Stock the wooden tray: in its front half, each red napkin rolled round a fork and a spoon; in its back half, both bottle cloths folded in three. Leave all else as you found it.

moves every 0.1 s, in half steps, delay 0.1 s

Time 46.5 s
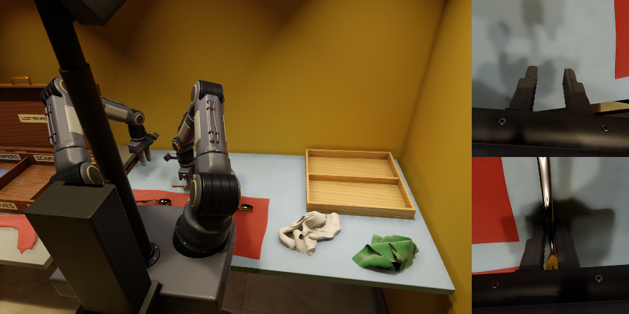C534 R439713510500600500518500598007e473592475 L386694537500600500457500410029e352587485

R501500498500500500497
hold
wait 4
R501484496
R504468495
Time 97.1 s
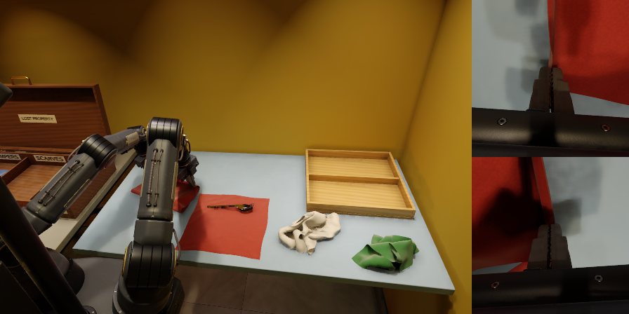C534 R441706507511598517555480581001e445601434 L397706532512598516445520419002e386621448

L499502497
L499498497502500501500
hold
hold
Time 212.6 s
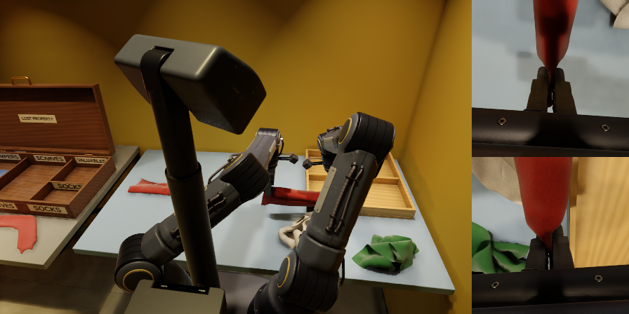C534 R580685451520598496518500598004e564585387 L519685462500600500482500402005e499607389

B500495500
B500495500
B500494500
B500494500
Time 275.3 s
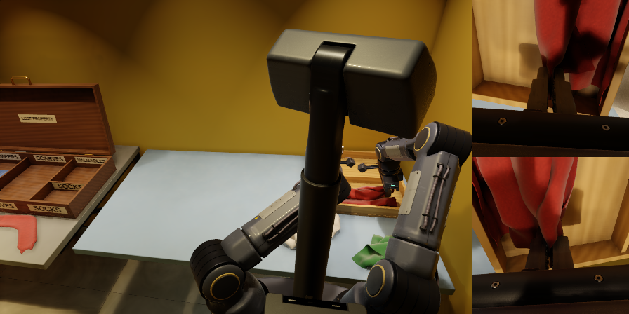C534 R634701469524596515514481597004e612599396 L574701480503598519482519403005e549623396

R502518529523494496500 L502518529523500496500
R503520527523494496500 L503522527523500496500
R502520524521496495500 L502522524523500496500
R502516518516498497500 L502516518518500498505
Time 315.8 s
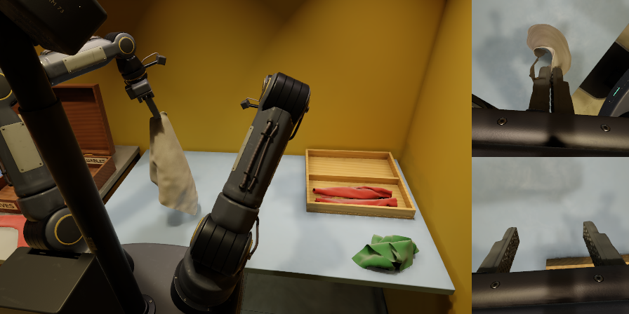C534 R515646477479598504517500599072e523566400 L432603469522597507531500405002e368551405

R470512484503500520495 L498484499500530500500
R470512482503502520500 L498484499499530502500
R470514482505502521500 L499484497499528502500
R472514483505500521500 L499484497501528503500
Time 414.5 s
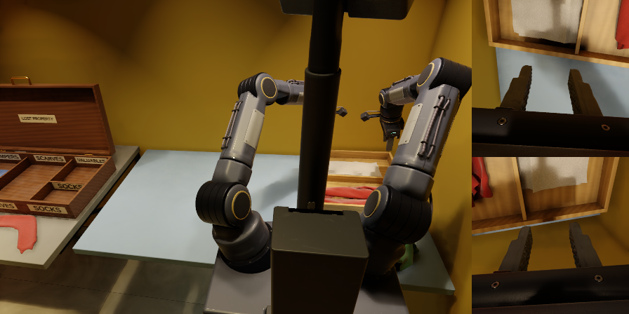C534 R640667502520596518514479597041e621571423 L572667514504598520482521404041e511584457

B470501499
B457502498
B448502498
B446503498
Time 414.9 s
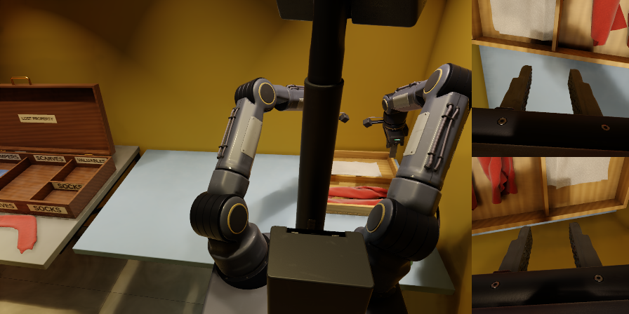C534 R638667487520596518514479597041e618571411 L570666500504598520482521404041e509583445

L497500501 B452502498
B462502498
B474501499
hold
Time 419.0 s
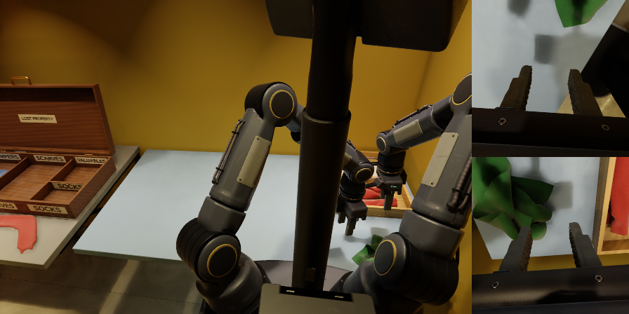C534 R610674429510599498518500598041e610560375 L575683410499600500518500402041e519572402

L529540474501482498500
L526542478501484498500
L525544479500484500500
L523548483500486500500
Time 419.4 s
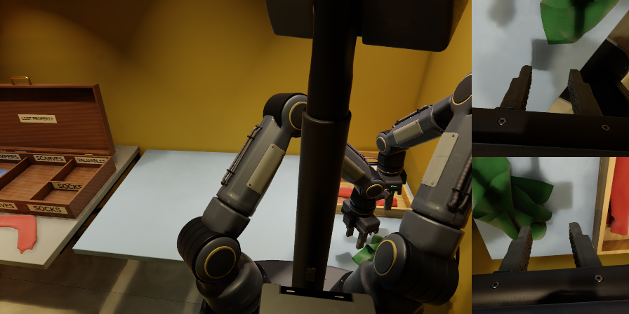C534 R610674429510599498518500598041e610560375 L581691406500600500530500405041e526576400

L521550484501488498500
L516548487501488498500
L512538492500492500500
L507526494500494500500
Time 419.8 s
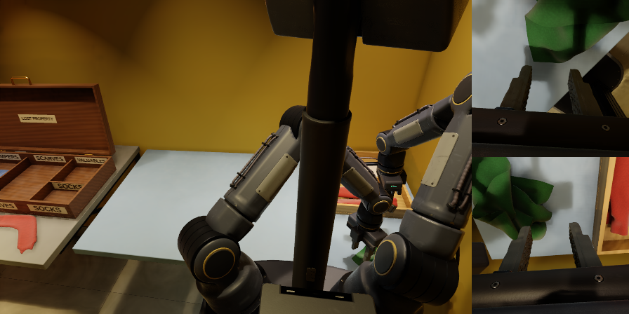C534 R610674429510599498518500598041e610560375 L586703402500600500540500408041e536585398

L503512497
hold
hold
L496498499
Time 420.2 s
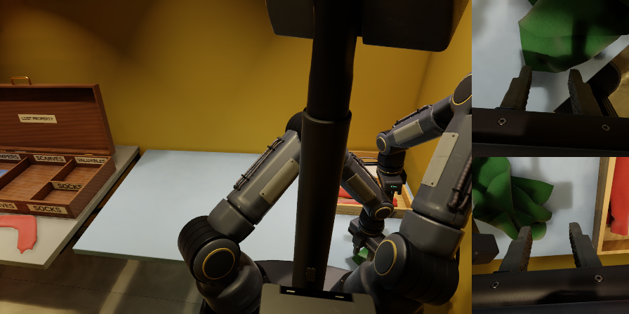C534 R610674429510599498518500598041e610560375 L587706402500600500542500409041e537586398

hold
L498502499
L500508500500498500500
L501514503500496500500
L501520503501494498500
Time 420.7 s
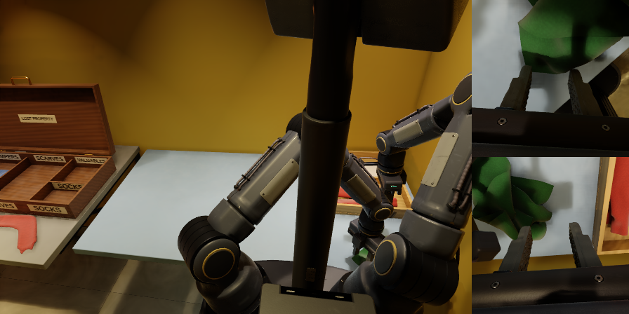C534 R610674429510599498518500598041e610560375 L587707402500600500543500410041e538587398

L500522500
L499520497
L498514499500500500500
L500510500
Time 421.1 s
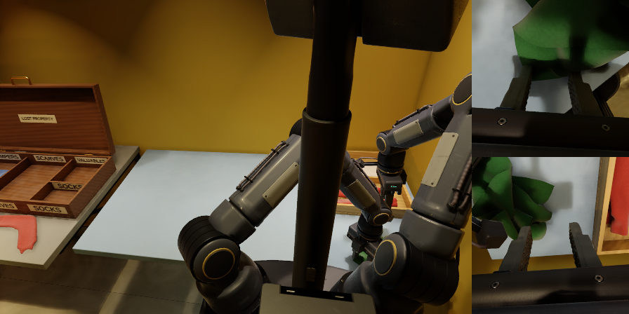C534 R610674429510599498518500598041e610560375 L587712402500600500545500411041e540590398

L498506499
L496504499500500500497
hold
hold
hold
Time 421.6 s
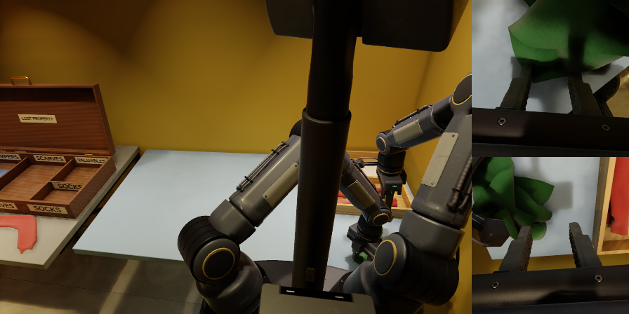C534 R610674429510599498518500598041e610560375 L587712403501600500545499411041e540591399

L496504499
hold
L496504499502500501495
hold
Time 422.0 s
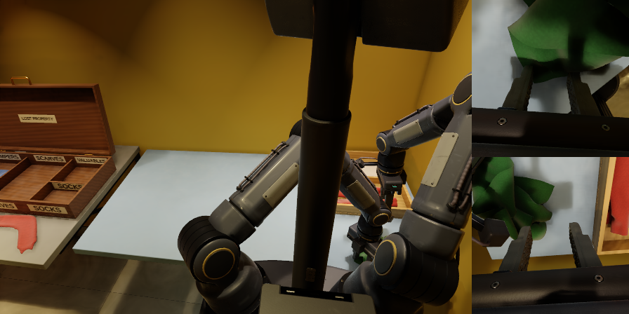C534 R610674429510599498518500598041e610560375 L588712403501600500545499411033e540591398

hold
L496504499499500502496
hold
hold
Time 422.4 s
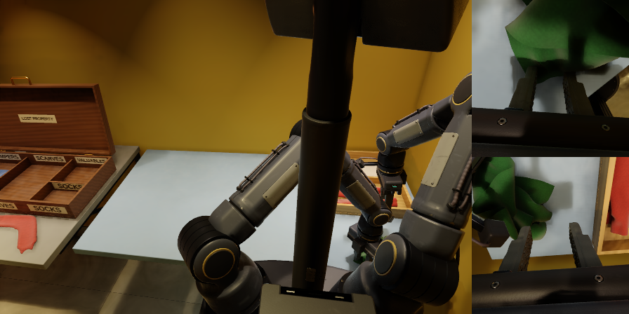C534 R610674429510599498518500598041e610560375 L588712402500600499545499411029e540591399

hold
L496504500502500501496
hold
hold
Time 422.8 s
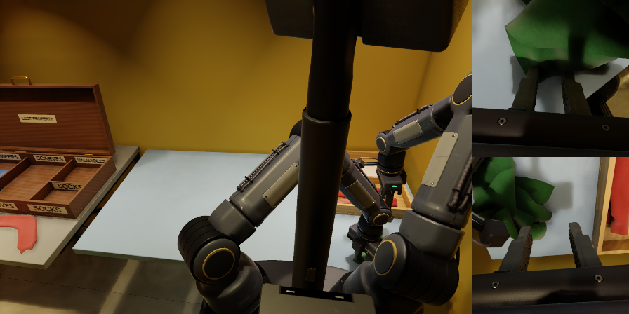C534 R610674429510599498518500598041e610560375 L588712403501600500545499411025e540591399

hold
L494504498500500500496
hold
L496504499501500503500
hold
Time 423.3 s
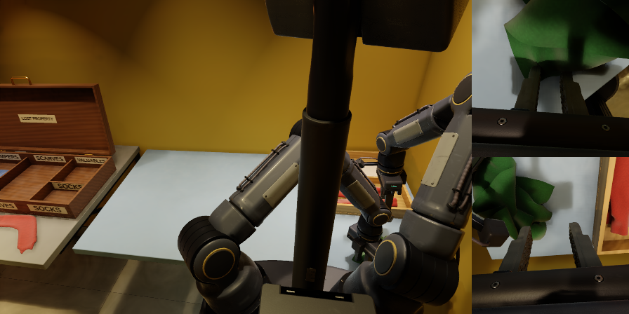C534 R610674429510599498518500598041e610560375 L588712403501600500545499411022e540591398

L494504498500500500496
L494504498500500500500
hold
hold
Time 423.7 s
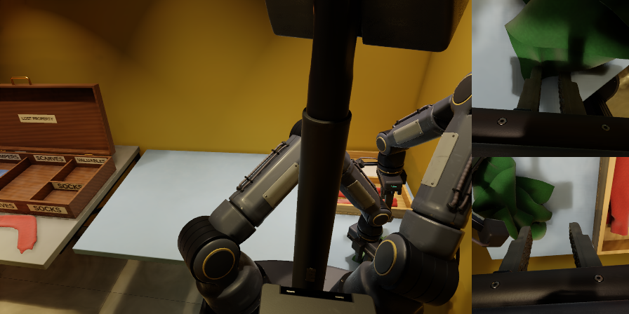C534 R610674429510599498518500598041e610560375 L588712403501600500545499411018e540591399

L496504499501500503495
hold
L496504499500500500500
hold
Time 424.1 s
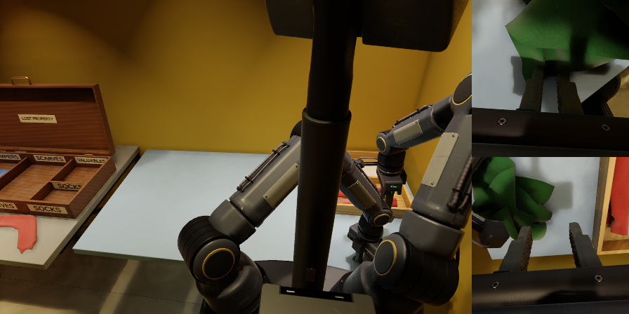C534 R610674429510599498518500598041e610560375 L588712403500600500545500411015e540591398

L496504499500500500495
hold
hold
hold
L494504498499500502496
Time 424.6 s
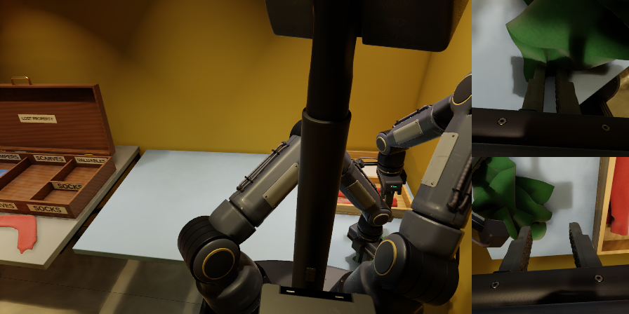C534 R610674429510599498518500598041e610560375 L588712403501600500545500411011e540591398

L494504498499500502504
L497504497
hold
L497504497500500500490
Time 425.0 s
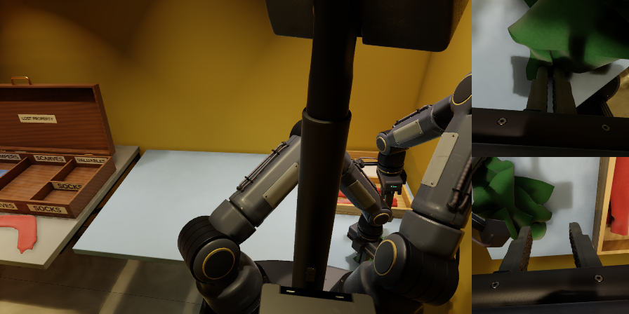C534 R610674429510599498518500598041e610560375 L588712403500600500545500411006e540591398

hold
hold
hold
hold
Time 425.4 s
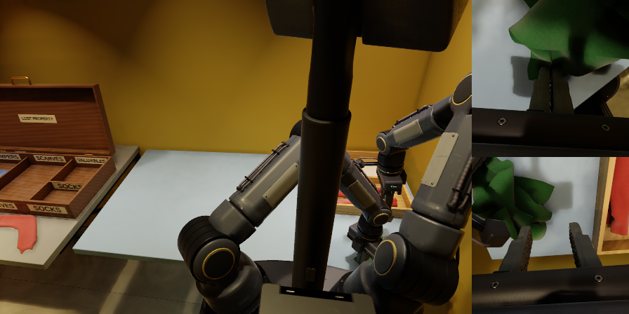C534 R610674429510599498518500598041e610560375 L588712403500600500545500411002e540591398

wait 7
L494498498
L493492497
L492480499
L489470500
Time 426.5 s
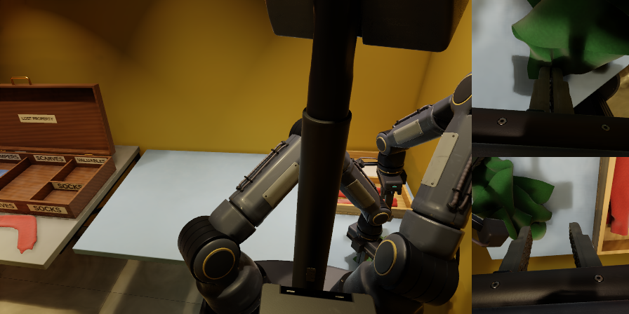C534 R610674429510599498518500598041e610560375 L587711403500600500545500411002e539591398

R497506497502502501500 L487468501
R496514494501506503500 L484470503
R496524492500508504500 L483472504
R494532493500510504500 L482474504500502500500
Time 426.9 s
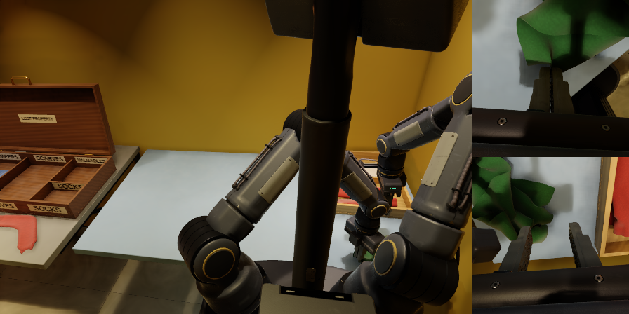C534 R609676429509600498521500598041e610561375 L584705404500600500545500411002e536585399

R495538492500512504500 L477474504
R495536492502512505500 L476476506500502500500
R495536492502510505500 L474478505500504500500
R494536493502510505500 L474480505
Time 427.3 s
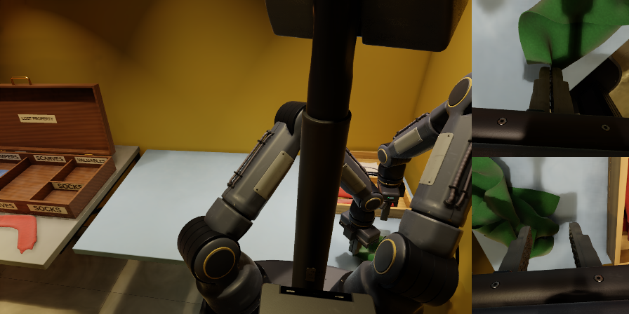C534 R609684427505600499529500596041e611564379 L580699405500600500543500410002e531580399

R494536493501510503500 L474482507502504501500
R496536492501510503500 L474484505
R496536492501510503500 L477486504500504500500e479490511
R496536494501508503500 L484492503
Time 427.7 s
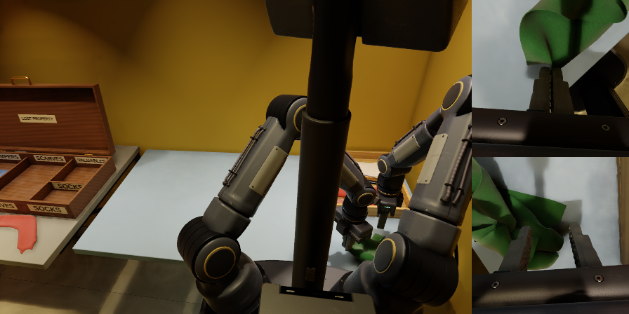C534 R608693426502600499536500593041e612567384 L575696407500600500541500409002e527576400

R495536496501508503500 L491496501
R498534495502508501500
R498528493502506501500
R495516496502504501500
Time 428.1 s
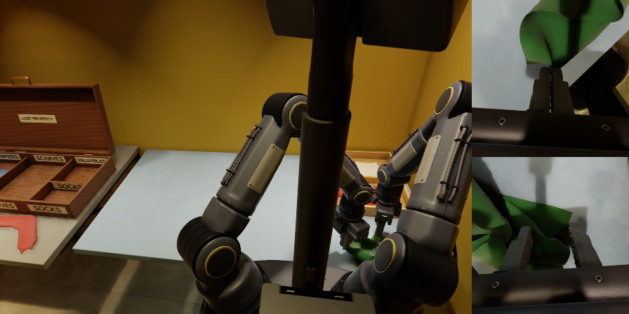C534 R608701425500600500542500591041e613572389 L573695407500600500540500408002e525575401

R497508497
hold
hold
hold
R497500501500506500500
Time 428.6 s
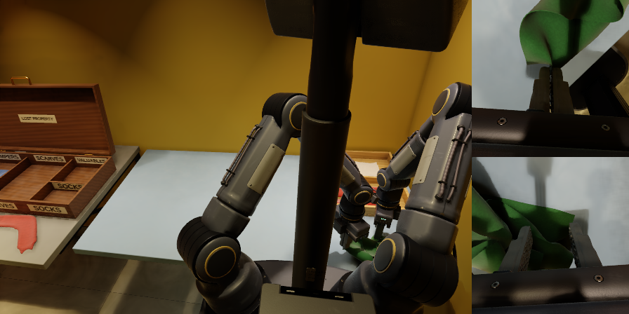C534 R607703425500600500543500590041e613573391 L573695407500600500540500408002e525575401

R497502501500512500500
R495504502500518500500
R492508504500524500500
R492514504500526500500
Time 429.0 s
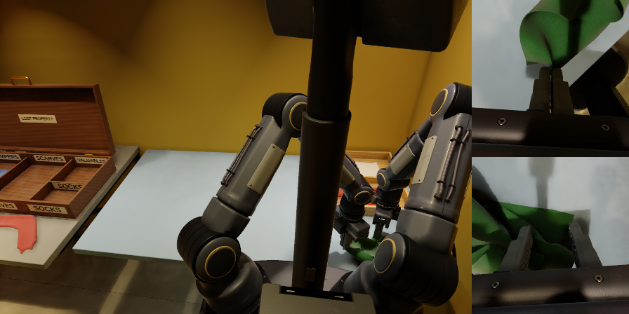C534 R607704425500600500550500587041e612574392 L573695407500600500540500408002e525575401

R496518500500526500500
R496520499500522500500
R498520499500516500500
R498522499
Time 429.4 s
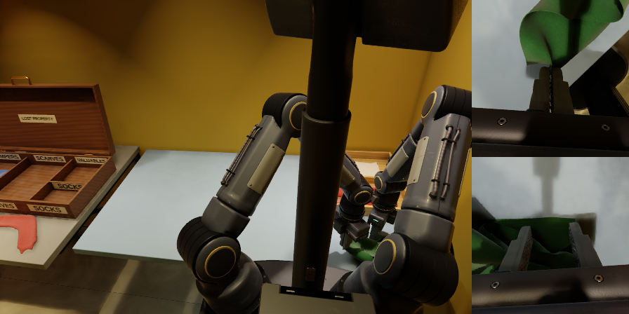C534 R606708426500600500565500576041e610576396 L573695407500600500540500408002e525575401

R498520499501504498500
R499516497
R499510497 L496498499
R501504498
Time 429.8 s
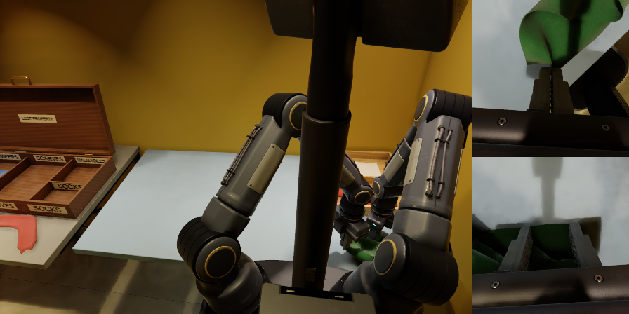C534 R606712426500600500569500573041e609580399 L573695407500600500540500408002e525575401

hold
R499504497500500500495
hold
hold
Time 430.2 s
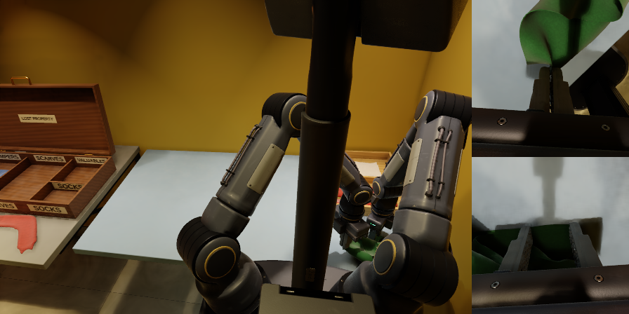C534 R606712426500600500569500572041e609580399 L573695407500600500540500408002e525575401

hold
hold
hold
R499504497500500500496
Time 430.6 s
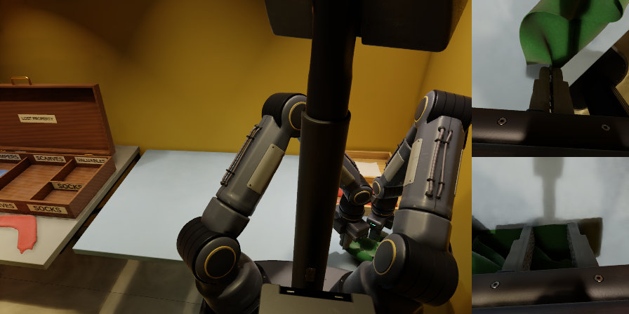C534 R606712426500600500569500572037e609580399 L573695407500600500540500408002e525575401

hold
hold
hold
R498504499501498498496
